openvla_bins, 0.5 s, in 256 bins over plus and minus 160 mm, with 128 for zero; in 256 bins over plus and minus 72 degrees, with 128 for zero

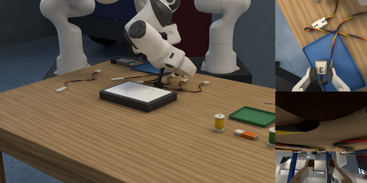R 158 -66 1693, 57 50 65, -65 -22 73, 28. L 92 -144 1864, 27 96 1, -93 26 -27, 22. Camera 520, -3 -95 -32

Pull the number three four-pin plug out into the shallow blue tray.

109 105 143 128 121 126 88 116 144 142 120 118 132 0
